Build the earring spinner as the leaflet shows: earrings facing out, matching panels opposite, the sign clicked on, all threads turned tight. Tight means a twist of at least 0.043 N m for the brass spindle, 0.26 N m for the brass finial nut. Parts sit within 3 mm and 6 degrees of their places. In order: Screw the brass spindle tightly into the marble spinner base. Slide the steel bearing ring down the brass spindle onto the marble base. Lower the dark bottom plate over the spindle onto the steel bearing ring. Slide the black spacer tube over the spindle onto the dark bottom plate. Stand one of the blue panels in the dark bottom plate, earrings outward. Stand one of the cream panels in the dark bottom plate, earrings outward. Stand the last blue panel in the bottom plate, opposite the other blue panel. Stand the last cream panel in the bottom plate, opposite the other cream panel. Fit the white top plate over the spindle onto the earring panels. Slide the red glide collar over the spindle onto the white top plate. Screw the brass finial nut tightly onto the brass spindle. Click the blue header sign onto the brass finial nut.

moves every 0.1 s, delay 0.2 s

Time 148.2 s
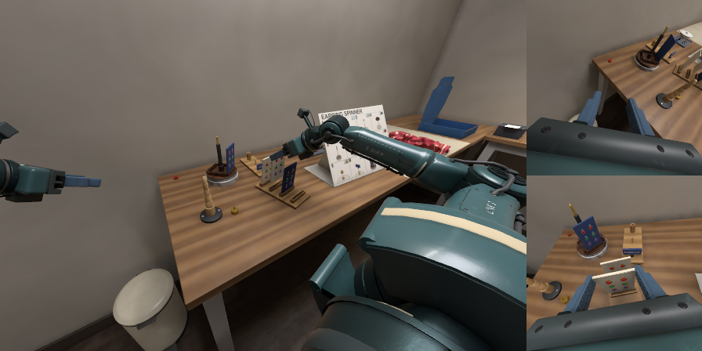C531 R512566396442557557570500571069e599550316 L389562344521556580597499475045e402568240 E455531

R470496473500515500500
R465498476500516501500
R461499484500517501500
R458500493500518501500
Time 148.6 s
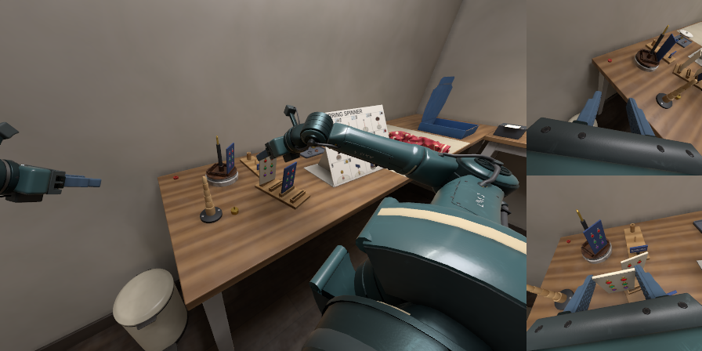C531 R499563385456558569584500554069e593547324 L389562344521556580597499475045e402568240 E455531

R455500501500518500500
R453499507500518500500e431481538
R452499509500518501500e428478529
R454499510500517501500e428481520
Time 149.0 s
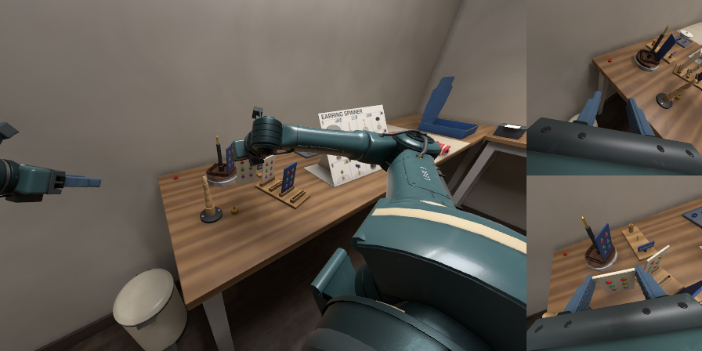C531 R482563384474558577595500533069e575541338 L389562344521556580597499475045e402568240 E455531

R458499514500517500500e431487512
R463500521500517500500e436491505
R469500530500517500500
R475499535500516500500
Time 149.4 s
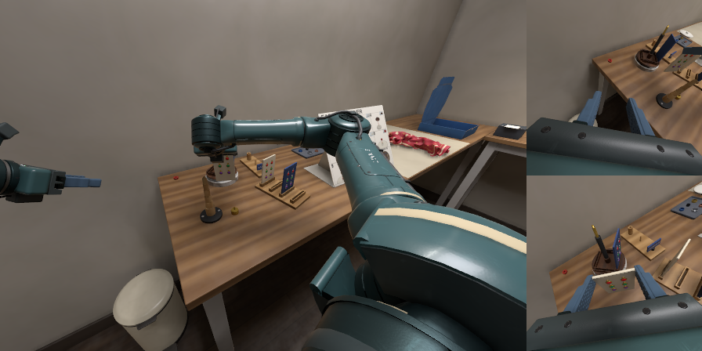C531 R463562390495558581600500506069e544533348 L389562344521556580597499475045e402568240 E455531

R481500535501514500500
R486499531501511500500
R491500522500507500500
R495500513500504501500
